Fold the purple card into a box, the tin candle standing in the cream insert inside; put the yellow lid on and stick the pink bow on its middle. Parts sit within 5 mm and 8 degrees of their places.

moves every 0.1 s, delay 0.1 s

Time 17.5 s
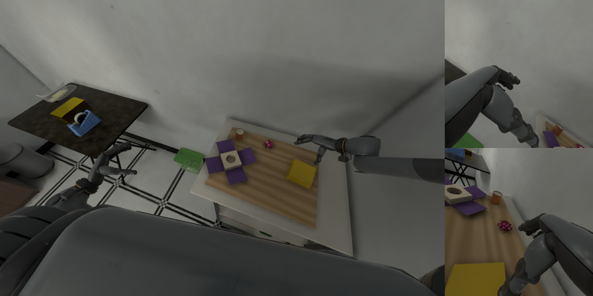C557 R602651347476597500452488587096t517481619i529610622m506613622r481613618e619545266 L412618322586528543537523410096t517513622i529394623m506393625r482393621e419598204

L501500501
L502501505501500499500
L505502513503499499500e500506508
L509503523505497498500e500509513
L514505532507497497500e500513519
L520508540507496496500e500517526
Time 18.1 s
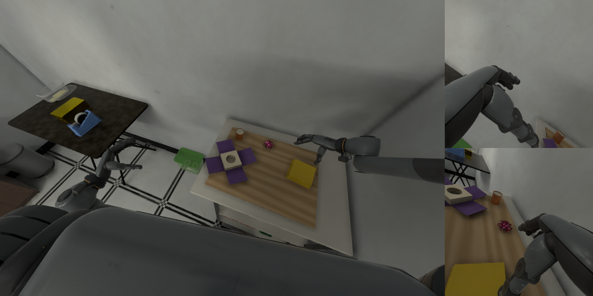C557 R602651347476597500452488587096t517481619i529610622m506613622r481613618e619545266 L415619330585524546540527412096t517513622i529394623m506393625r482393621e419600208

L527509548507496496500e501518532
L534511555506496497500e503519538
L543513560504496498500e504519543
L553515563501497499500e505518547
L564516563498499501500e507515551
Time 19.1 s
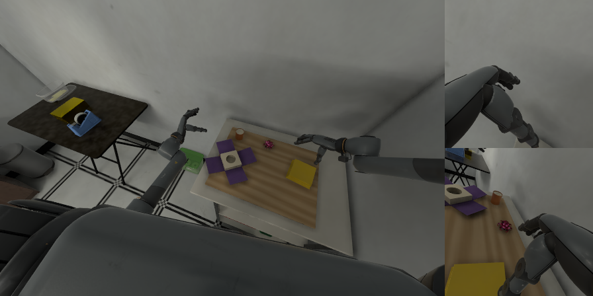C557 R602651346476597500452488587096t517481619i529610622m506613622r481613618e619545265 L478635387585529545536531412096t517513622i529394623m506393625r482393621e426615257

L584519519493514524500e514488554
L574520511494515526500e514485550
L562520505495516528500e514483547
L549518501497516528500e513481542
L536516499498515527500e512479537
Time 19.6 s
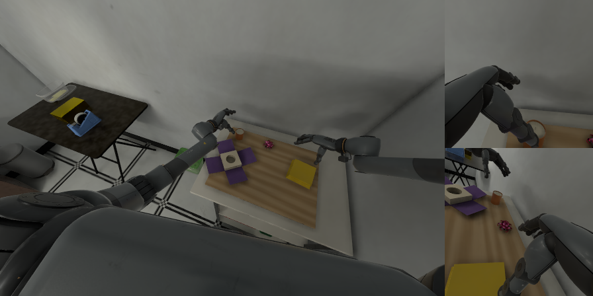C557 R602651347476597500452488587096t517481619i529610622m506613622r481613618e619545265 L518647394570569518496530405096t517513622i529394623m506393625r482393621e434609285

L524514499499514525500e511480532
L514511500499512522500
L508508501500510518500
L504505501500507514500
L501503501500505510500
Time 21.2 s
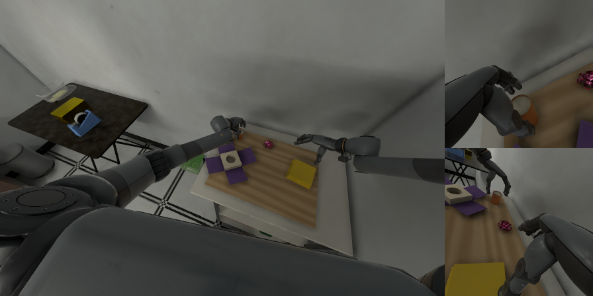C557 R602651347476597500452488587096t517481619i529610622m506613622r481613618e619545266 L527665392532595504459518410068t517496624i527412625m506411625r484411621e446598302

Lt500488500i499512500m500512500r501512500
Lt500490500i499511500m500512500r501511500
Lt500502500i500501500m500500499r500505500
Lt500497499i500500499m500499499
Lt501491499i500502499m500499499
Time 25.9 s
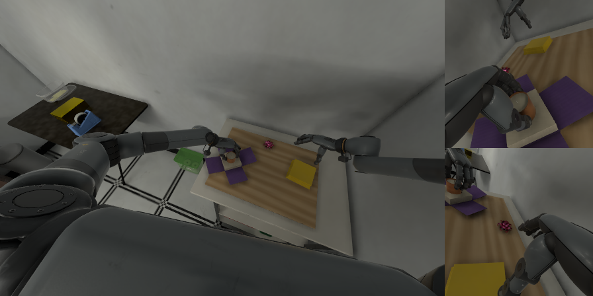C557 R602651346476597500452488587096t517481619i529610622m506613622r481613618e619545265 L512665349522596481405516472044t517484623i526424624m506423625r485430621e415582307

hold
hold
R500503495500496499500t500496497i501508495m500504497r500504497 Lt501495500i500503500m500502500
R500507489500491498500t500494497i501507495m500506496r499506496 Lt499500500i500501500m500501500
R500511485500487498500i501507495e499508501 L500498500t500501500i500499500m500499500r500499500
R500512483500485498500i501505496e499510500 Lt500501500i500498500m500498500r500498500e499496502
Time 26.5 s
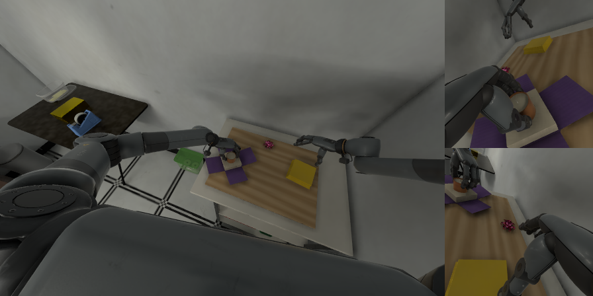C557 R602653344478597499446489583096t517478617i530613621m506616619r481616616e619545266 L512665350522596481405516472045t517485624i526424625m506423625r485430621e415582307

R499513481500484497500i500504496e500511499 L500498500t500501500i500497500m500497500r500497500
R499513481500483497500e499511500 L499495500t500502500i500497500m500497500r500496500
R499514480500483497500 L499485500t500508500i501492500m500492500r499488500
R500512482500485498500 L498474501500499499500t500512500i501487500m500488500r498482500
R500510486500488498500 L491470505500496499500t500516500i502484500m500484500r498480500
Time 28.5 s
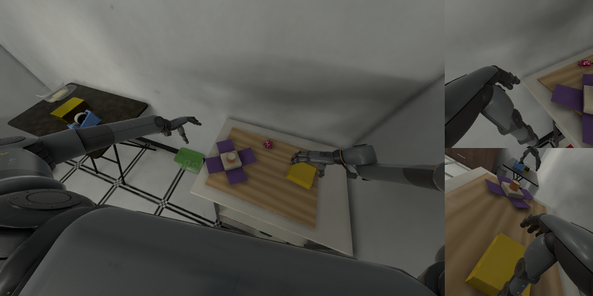C557 R602663329487599492415493552096t517476616i530617616m506619618r481619614e618553267 L460648378548588499455524414096t517513622i529394623m506393624r482394622e388567291

hold
L500500500
hold
hold
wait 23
R500508500
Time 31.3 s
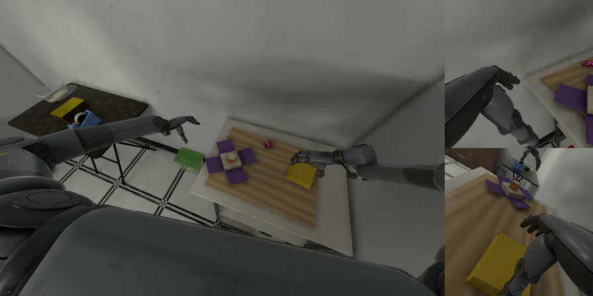C557 R602663329487599492415493552096t517476616i530617616m506619618r481619614e618553267 L460648378548588500456524413096t517513622i529394623m506393624r482394622e388567291

R501516499
R501519499500500499500
R501518500
R500516500
R500514500
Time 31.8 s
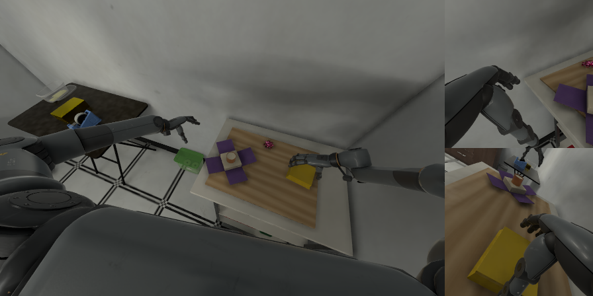C557 R602672329488599491415494552096t517476616i530617616m506619618r481619614e615561268 L460648378548588500456524413096t517513622i529394623m506393624r482394622e388567291

R499508500
R499503500
hold
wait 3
Ri500498502m500496502r501495502
Ri499495503m500494502
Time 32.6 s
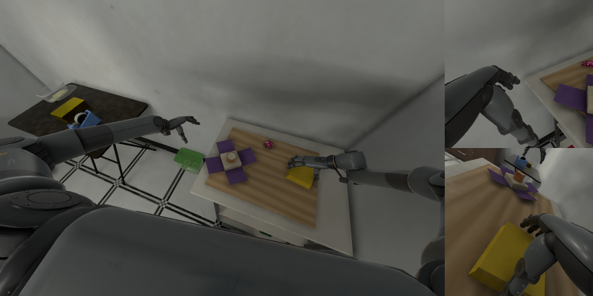C557 R602675329488599492415494552096t517476616i530617616m506619618r481619614e614563269 L460648378548588500456524413096t517513622i529394623m506393624r482394622e388567291

Rr501495502
Ri499495502m500494501r501495502
Ri499495502m500494501r501495502
Ri499495502m500494501r501494502
Ri499495502m500495501r501494502
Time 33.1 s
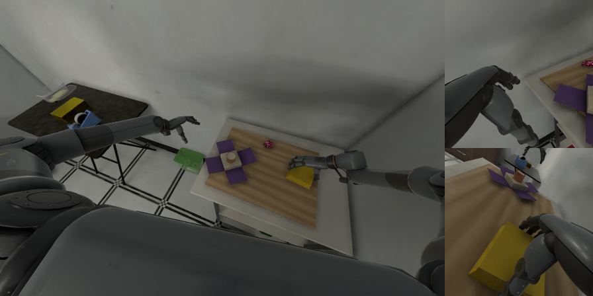C557 R602675329488599492415494552096t517476616i530610620m506610620r482610618e614563269 L460648378548588500456524413096t517513622i529394623m506393624r482394622e388567291

Ri499494502m500496501r501494501
Ri499494502m500496501r501494501
Ri499494501m500496501r501494501
Ri499494501m500496501r501494501
Ri499494501m500496501r501494501
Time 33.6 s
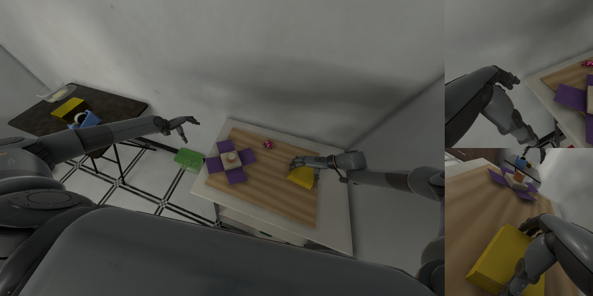C557 R602675329488599492415494552096t517476616i529602623m506602622r483601620e614563269 L460648378548588500456524413096t517513622i529394623m506393624r482394622e388567291

Ri499494501m500496501r501494501
hold
R500494500m500496501r500495501 L501501498500498499500
R500481500 L502504493501494497500
R495471503499502502500 L505507486501491494500
R485468507496505505500 L506508480502488492500
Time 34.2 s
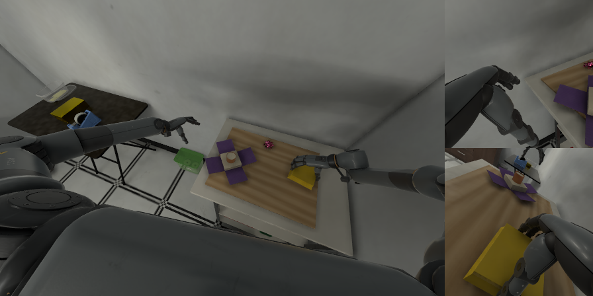C557 R602671329488599492415494552096t518475616i528599623m506599623r483598620e616559268 L460649377550587502460525412096t517513622i529394623m506393624r482394622e387565291

R475474512493508508500 L505509479503485491500
R469484516492510510500 L504511479502484491500
R466493518492511511500 L506513478501485491500
R466494519492511512500 L507512478502485491500
R466495518491512512500 L507512478502484491500
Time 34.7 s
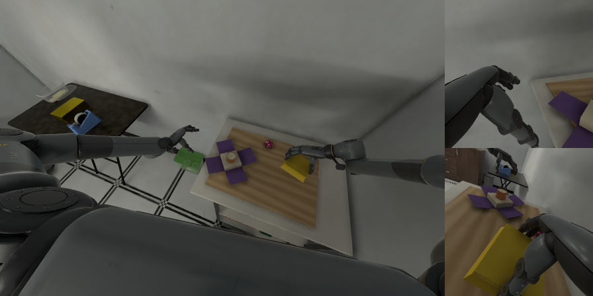C557 R588660336472595484425489565096t518475616i528599623m506599623r483598620e615554271 L464654367560577519489532406096t517513622i529394623m506393624r482394622e387562292

R466495517491512511500 L507512478502484491500
R467495517492512511500 L508512478502485491500e504522493
R467495517492511511500 L507512479503485491500e506523493
R467496517492511511500 L506512482502487493500
R466495518492512511500 L505512486501490494500
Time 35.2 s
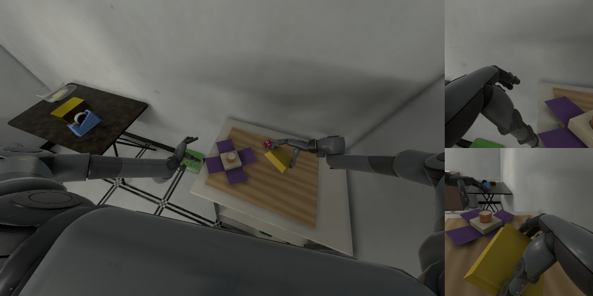C557 R569656345449583477444488582096t518475616i528599623m506599623r483598620e610559277 L467660356564565541523535409096t517513622i529394623m506393624r482394622e388573287

R466496517492512511500 L503510492501494496500
R466495517492512511500
R466496517491512511500e489508509 L500501499
R467497516492511510500
R471500513493509509500
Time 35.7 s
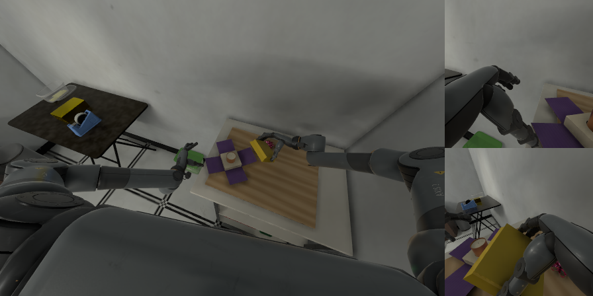C557 R550653355428566479465492594096t518475616i528599623m506599623r483598620e605564281 L469663352563561548534534412096t517513622i529394623m506393624r482394622e390579285

R480504509495507506500
R488506505497505504500
R496504502
R500501501
hold
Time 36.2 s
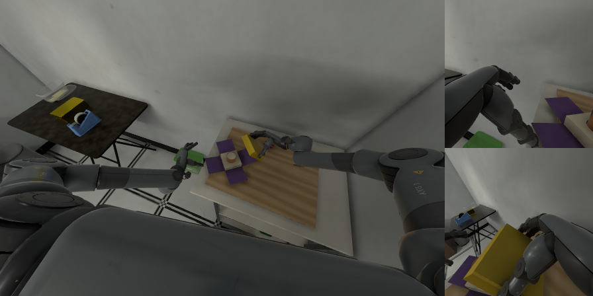C557 R540654360419556482477498597096t518475616i528599623m506599623r483598620e600569283 L469663352563561548534534412096t517513622i529394623m506393624r482394622e390579285

hold
hold
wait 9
Lr500504500
Lr502526498
Lr505558479
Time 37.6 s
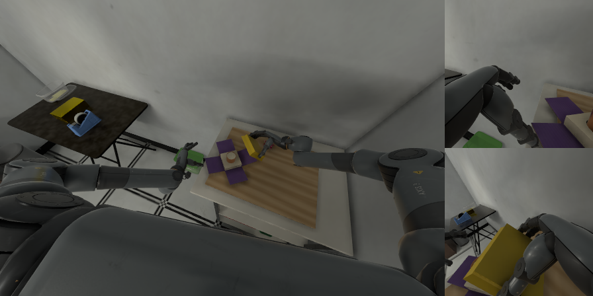C557 R540654360419556482477497597096t518475616i528599623m506599623r483598620e600569283 L469663352563561548533534412096t517513622i529394623m506393624r482397622e390579285

Lr504557454
Lr502534450
hold
hold
Lr500500496
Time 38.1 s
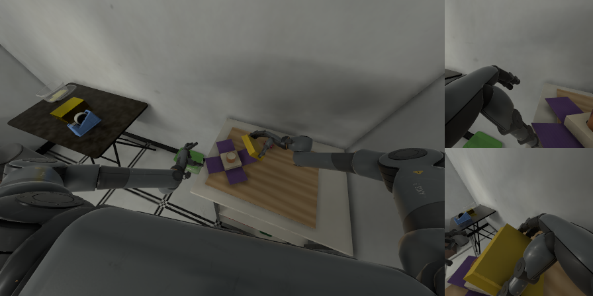C557 R540654360419556482477497597096t518475616i528599623m506599623r483598620e600569283 L469663352563561548533534412096t517513622i529394623m506393624r487460569e390579285

hold
hold
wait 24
R499508500501500500500 L501509500
R498516500502499500500 L502517500
R495519499502499499500 L504519501
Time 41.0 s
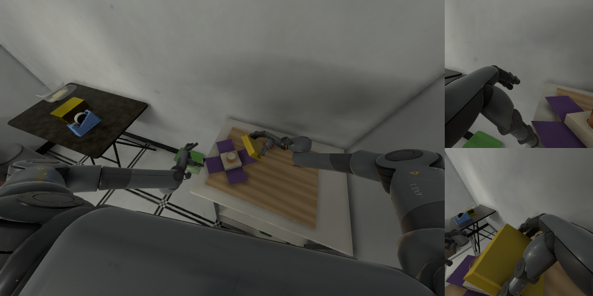C557 R540657360419556483477496597096t518475616i528599623m506599623r483598620e600570283 L469666352563561548533534412096t517513622i529394623m506393624r487460566e391580285

R493516499 L507516502
R491509498501500500500 L509510502
R490502497501500500500 L511503502
R491498497501500497500 L510498503
R493495498502500493500 L508497502
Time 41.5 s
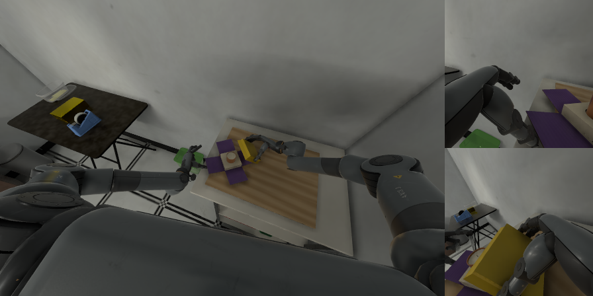C557 R535662359421559483476495597096t518475616i528599623m506599623r483598620e596575283 L474671353563561548534534412096t517513622i529394623m506393624r487460566e396586286

R492492498502500491500 L508495502
R490491497503500490500 L509494503
R489491497503500489500 L509491503
R488491496503500488500 L509489502t501500500
R486491496504500487500 L509488503500499500500
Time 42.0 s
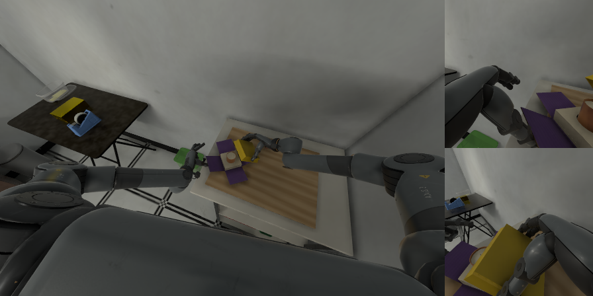C557 R531658358432572487475494597096t518475616i528599623m506599623r483598620e602570281 L478668355563561548533534412096t516513622i529394623m506393624r487460566e397586287

R485492495504500487500 L511489503
R484493494503499488500 L513490504
R484493495503499488500 L514492504
R483493495503500489500 L513494504e506499508
R483494495503500491500 L511496503
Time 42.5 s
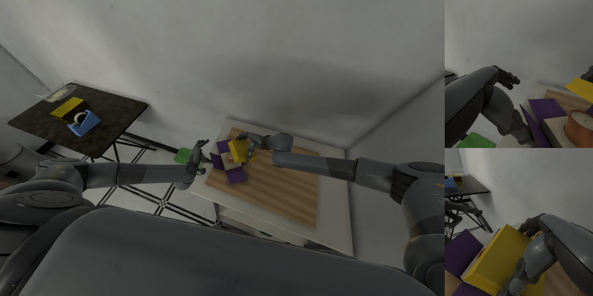C557 R523654355453588492473494596096t518475616i528599623m506599623r483598620e605573276 L485663357563561548534534412096t517513622i529394623m506393624r487460566e399586290

R483495495503500491500 L511497503
R483496495502500492500 L510498503t501500499
R484496495501500495500 L510498503
R486497496501500497500 L509500503
R487497496 L508501503t501498500
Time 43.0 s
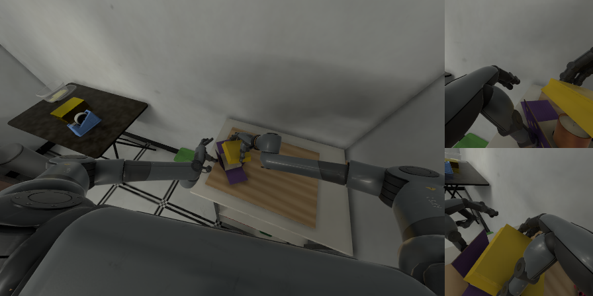C557 R515652353464593495473494596096t518475616i528599623m506599623r483598620e603576276 L490662358563561548534534412096t517513621i529394623m506393624r487460566e401587292

R488498496 L508502502t501497501
R489499497 L507502502t501495502
R491500497 L505502501t501495502
R493501498501500497500
R496503499502500492500 L501500500
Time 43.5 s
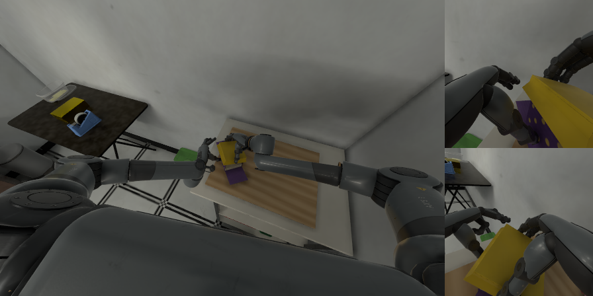C557 R509652352465594496472494596096t518475616i528599623m506599623r483598620e600579276 L493663359563561548534534412096t518509622i529394623m506393624r487460566e404589293

R497504499503500489500 Lt500499500
R497504499503500488500
R497505499503500489500
R497504499503500491500
R499503500502500495500
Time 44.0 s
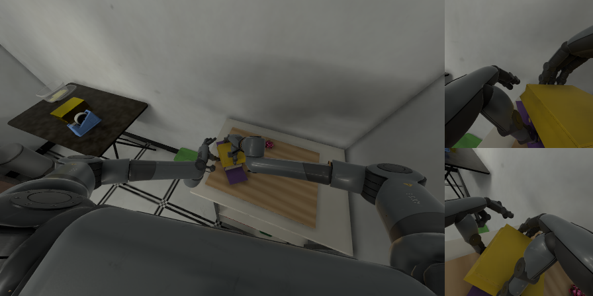C557 R508654351484599501471494596096t518475616i528599623m506599623r483598620e596580279 L493662359563561548534534412096t517508622i529394623m506393624r487460566e404589293

R500501500
hold
hold
hold
hold
hold
hold
hold
hold
hold
hold
hold
Lt501499500
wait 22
R500500501500498500500 L488498497
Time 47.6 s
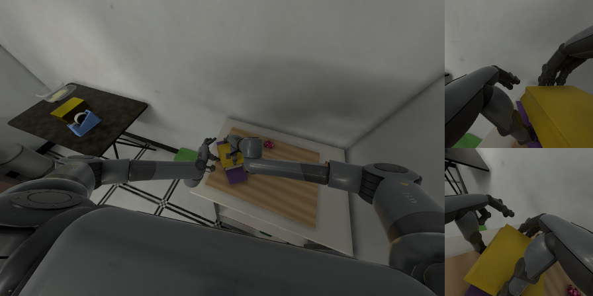C557 R508655351486599502471494596096t518475616i528599623m506599623r483598620e595580280 L493662359563561548534534412096t518508622i529394623m506393624r487460566e404589293

R500500502500495501500 L474497495500501500500
R500500501500493501500 L466496505500503500500t500501501
R500500501500492501500 L464495519500505500500t499504500
R500500501500491501500 L468496533499506499500t499504500
R500500500500490501500 L474498543498507499500t499503499e498485511
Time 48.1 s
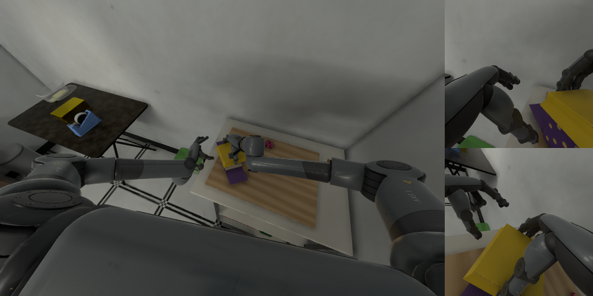C557 R508655352485599501462493592096t518475616i528599623m506599623r483598621e596578281 L481661362565561546530534411096t518509623i529394623m506393624r487460566e397582291

R500500500500490500500 L485500547498509499500e507493515
R500500500500490500500 L496503546499509499500t500501500e515502515
R499500500500491500500 L510506540499509499500t500501500
R499500500500492500500 L520508534498509500500
R500500499500494500500 L522508526499507500500
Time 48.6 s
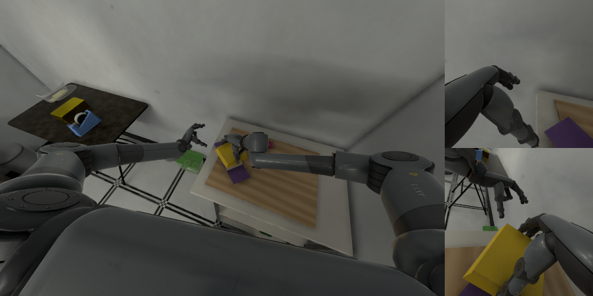C557 R508655352485599499447493584096t519475616i528599623m506599623r483597621e596573284 L475662385573561533516531406096t517513622i529394623m506393624r487460566e402581298

R500500499500495500500 L519506520500505500500
L511504510500502500500
hold
hold
hold
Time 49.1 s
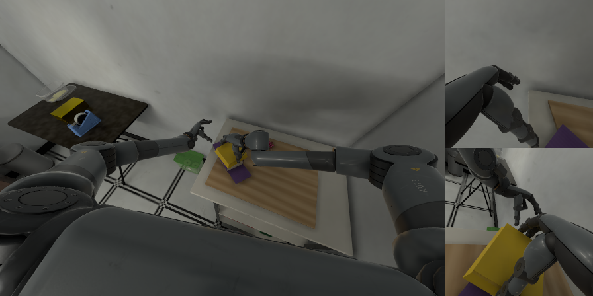C557 R508655351485599498441493581096t519475616i528599623m506599623r483597621e596570286 L483665393575561526508530405096t517513622i529394623m506393624r487460566e411586302

R500500500
hold
R501499500502500501500 L503504503500502500500
R501498499505502503500 L508511507500505499500
R502496499509505505500 L512516508500507500500
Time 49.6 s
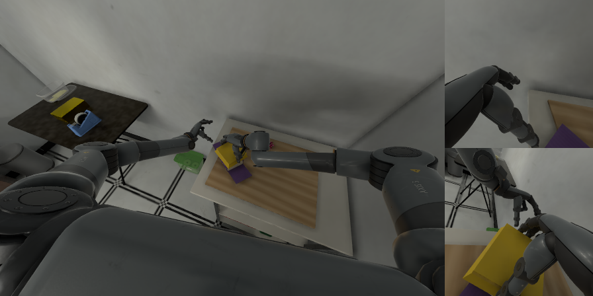C557 R508654351483599501442489581096t519475616i528599623m506599623r483597621e597573283 L485667394576561523505530405096t517513622i529394623m506393624r487460566e416588303

R503495499512506506500 L516517508500508500500
R504495498512506506500 L515512504500507500500
R503496498510506505500 L512505495500504500500
R501497499507504503500 L506501491
L503498492
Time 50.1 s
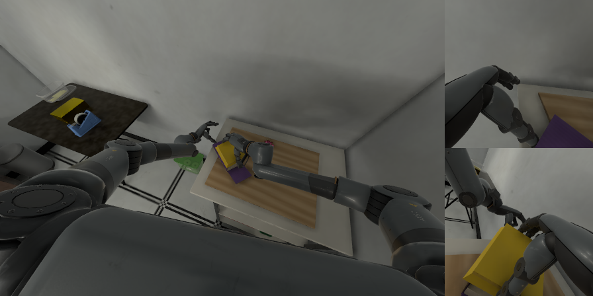C557 R508652351476595520452470583096t519475616i528599623m506599623r483598621e599588269 L491672394578561516496530405096t517513622i529394623m506393624r487460566e426590306

L502497494
L503496494
L504494493
R501500500 L504490493
L505488491
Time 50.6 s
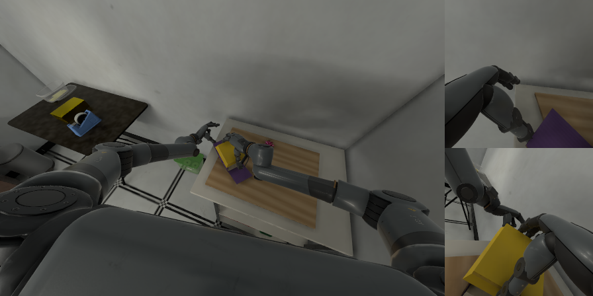C557 R509652352475595521453469583096t519475616i528599623m506599623r483598621e599590266 L492670391578561516496530405096t516512622i529394623m506393624r487460566e421590304

R500499500500501500500 L506489490t501502499
L507490489t501503499
R500500500 L508492487t502504499
L508493486e489498495
L508495485
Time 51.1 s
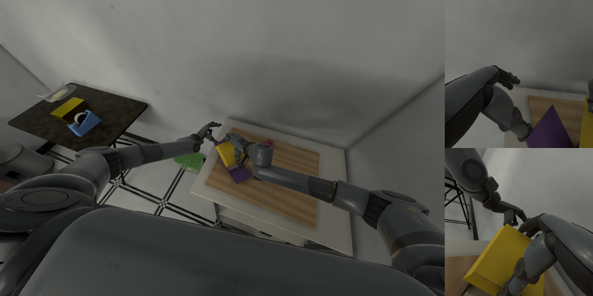C557 R509652352476595521453469583096t518475616i528599623m506599623r483598621e599590266 L495664385578561516496530405096t517513622i529394623m506393624r487460566e413589300

L507495487
L506497488
L505498489
L506500490
L505500492t500501500
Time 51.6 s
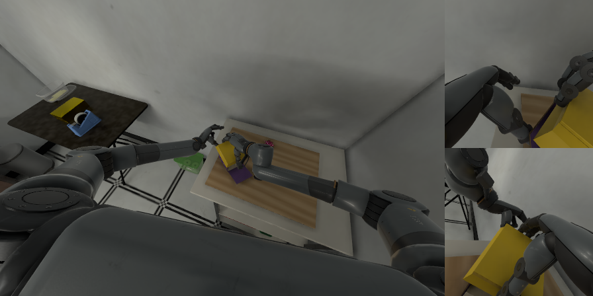C557 R509651352476595521453469583096t518475616i528599623m506599623r483598621e599590266 L499662379578561516496530405096t518514622i529394623m506393624r487460566e410587299

L504501493
L503502494
L503503494t499500500
R500501500498500499500 L502502495
R500502501495500497500
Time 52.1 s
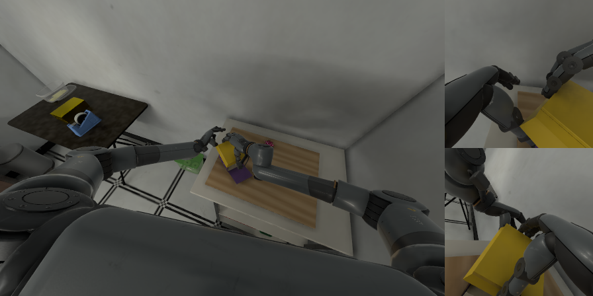C557 R509652352476595521453470583096t518475616i528599623m506599623r483598621e599590266 L501663375578561516496530405096t517513622i529394623m506393624r487460566e409587299

R499503502492500496500
R499505503490500495500e497474529
R499505502489500494500e495473529 Lt500502499
R500504502490500494500e493477524
R500503501493502496500e494487514 L498499505
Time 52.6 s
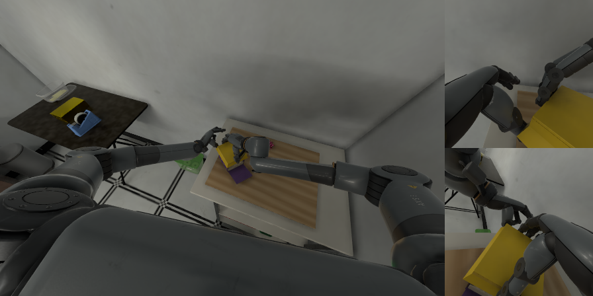C557 R509654352485599503451490587096t518475616i528599623m506599623r483598621e597578280 L501663375578561516496530405096t516513622i529394623m506393624r487460566e409587298

R500501500497506499500 L493498513
R500500499499511500500 L486497514500499500500t501501500
R501500500500515500500 L477496508500497500500
R502500501500517500500 L472496495500496500500t500499500
R501500500500517500500 L472497478500495500500
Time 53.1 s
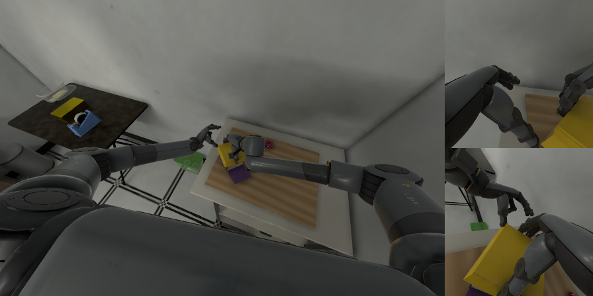C557 R509655353487599503470493595096t518475616i528599623m506599623r483598621e595583278 L491662379577561518499529404096t517513622i529394623m506393624r487460566e405586297

R500500499500517499500e492512496 L474498466500494500500
R501500499500517499500 L475498463500494500500
R501500500500518500500 L478499463499494500500
R502501500500518500500 L481499463499494499500
R501501500500517499500 L485500462500494499500e484491483
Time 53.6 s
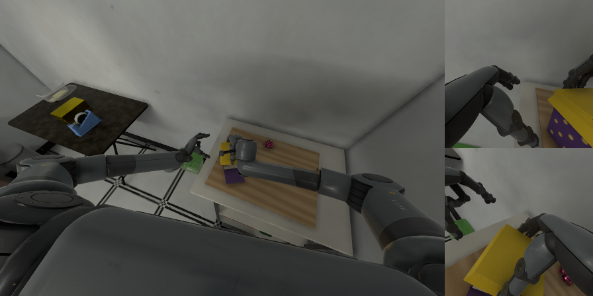C557 R510655353488599507502494600096t517475616i528599623m506599623r483598620e590589276 L478661360574561527511529405096t517513621i529394623m506393624r487460566e392580286

R501501500500517499500 L489501462500493500500
R502501500500518500500 L497503462499492500500
R502501499500518500500e487508501 L507505464499491500500
R501501499500517500500 L515505467500491500500
R501501500500516499500 L520506470500492500500
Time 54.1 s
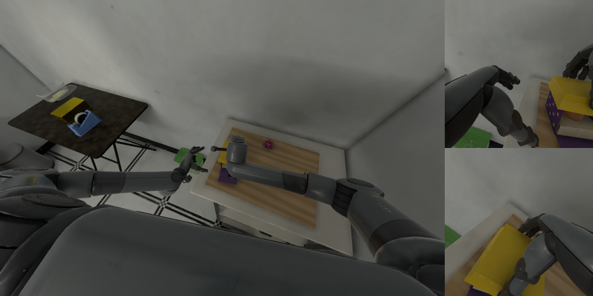C557 R511655353491599510533494594096t517475616i528599623m506599623r483598620e583594276 L478663341569561538526528407096t517513621i529394623m506393624r487460566e389582279

R502501500500515499500 L519506474500493500500
R501501500500512500500 L515505480500494500500
R500501500500507500500 L510503487
L505501494500499499500
hold
